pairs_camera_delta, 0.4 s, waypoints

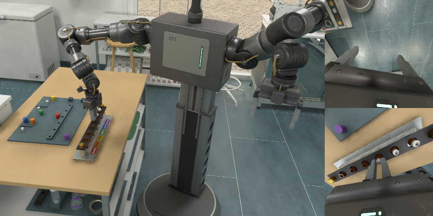R -357 45 1573, -5 85 52, 33 -48 81, 14. L 346 33 948, -5 85 52, 89 28 -37, 110. Base. Camera 990, 4 -85 -52

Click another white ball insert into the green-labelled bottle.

R: position x=-1 y=+10 z=+6 rotation rx=+0.1 ry=+0.2 rz=+0.3 grip=-7 | L: position x=+0 y=+0 z=+0 | base forward=+0 left=+0 turn_left=+0.0
